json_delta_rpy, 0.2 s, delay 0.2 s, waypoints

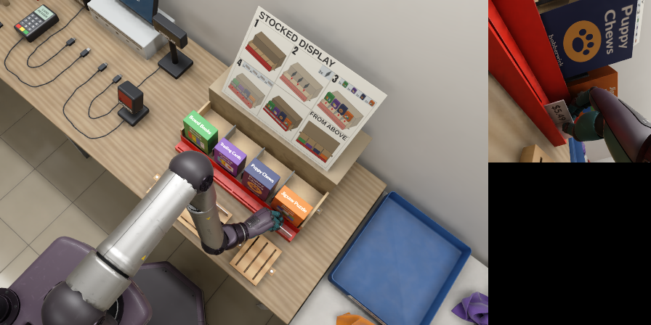R 547 -202 55, 35 -61 -71, 90 2 43, 2, tips 13 39 125, 23 54 125, 7 57 126, -10 43 56, -22 42 51. Base. Camera 229 -215 1322, 31 17 -94, 61 -79 7

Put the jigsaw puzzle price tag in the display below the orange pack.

{"arm": {"position": {"x": -0.4, "y": -1.0, "z": 0.0}, "grip": 0.09, "thumb": {"thumb_x": 0.0, "thumb_y": -4.4, "thumb_z": -0.5}, "index": {"index_x": 0.1, "index_y": 3.9, "index_z": -0.2}, "middle": {"middle_x": -0.1, "middle_y": 4.4, "middle_z": -0.7}, "ring": {"ring_x": -0.3, "ring_y": -0.4, "ring_z": -0.4}, "little": {"little_x": 0.7, "little_y": -1.2, "little_z": 1.2}}, "base": {"forward": -0.1, "left": -0.1, "turn_left": 0.0}}
